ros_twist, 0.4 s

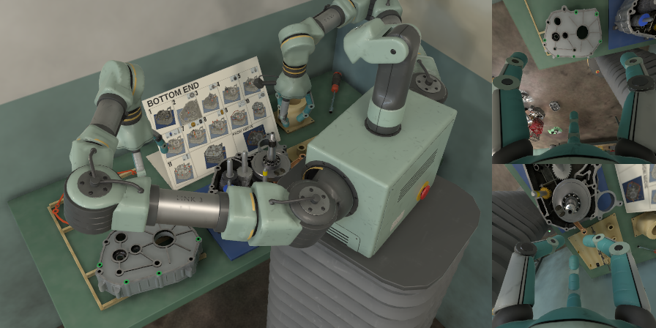R 368 -190 318, 0 0 -100, 22 -97 0, 34, tips 0 -25 147, 22 12 147, -21 13 147. L 465 260 402, 0 0 -100, 0 -100 0, 142, tips 0 82 147, 71 -41 147, -71 -41 147. Base. Camera -295 785 1295, 46 -54 -70, -76 -65 0

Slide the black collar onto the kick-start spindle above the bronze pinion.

right_twist: {linear: {x: -0.030, y: -0.174, z: -0.142}, angular: {x: 0.02, y: 0.00, z: -0.42}}
right_gripper: {position: 0.034}
right_thumb: {thumb_x: 0.000, thumb_y: 0.000, thumb_z: 0.000}
right_index: {index_x: 0.000, index_y: 0.000, index_z: 0.000}
right_middle: {middle_x: 0.000, middle_y: 0.000, middle_z: 0.000}
left_twist: {linear: {x: 0.000, y: -0.001, z: 0.000}, angular: {x: 0.00, y: 0.00, z: 0.00}}
left_gripper: {position: 0.142}
left_thumb: {thumb_x: 0.000, thumb_y: 0.000, thumb_z: 0.000}
left_index: {index_x: 0.000, index_y: 0.000, index_z: 0.000}
left_middle: {middle_x: 0.000, middle_y: 0.000, middle_z: 0.000}
cmd_vel: {linear: {x: 0.000, y: 0.000}, angular: {z: 0.000}}
